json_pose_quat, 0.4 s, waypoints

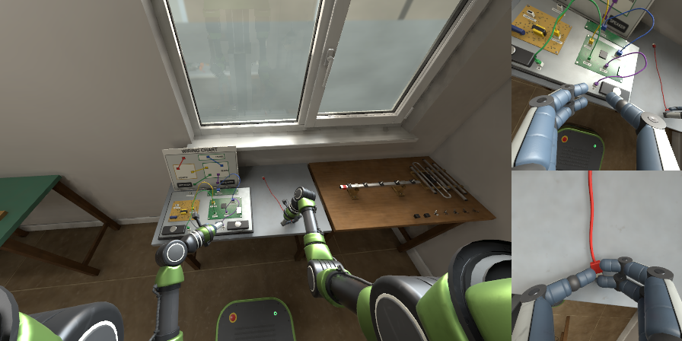R 523 -236 765, 6 -14 -99, 41 -90 16, 2, tips 0 -10 128, 12 12 131, -12 6 129. L 442 160 954, 62 -5 -79, 22 -95 23, 25, tips 0 22 145, 12 -21 147, -12 -21 146. Base. Camera 111 -6 1668, 67 -5 -74, -7 -100 0
{"right": {"position": [0.523, -0.236, 0.765], "rotation": [0.077, 0.974, 0.214, 0.016], "gripper": 0.002, "thumb": [0.000, -0.010, 0.128], "index": [0.012, 0.012, 0.131], "middle": [-0.012, 0.006, 0.129]}, "left": {"position": [0.442, 0.160, 0.954], "rotation": [0.076, 0.934, 0.144, 0.319], "gripper": 0.025, "thumb": [0.000, 0.022, 0.145], "index": [0.012, -0.021, 0.147], "middle": [-0.012, -0.021, 0.146]}, "base": [0.000, 0.000, 0.000]}

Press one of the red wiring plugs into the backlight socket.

{"right": {"position": [0.524, -0.235, 0.792], "rotation": [0.089, 0.970, 0.226, 0.026], "gripper": 0.000, "thumb": [0.000, -0.006, 0.127], "index": [0.012, 0.007, 0.129], "middle": [-0.012, 0.004, 0.128]}, "left": {"gripper": 0.032, "thumb": [0.000, 0.025, 0.145], "index": [0.012, -0.024, 0.147], "middle": [-0.012, -0.024, 0.146]}}
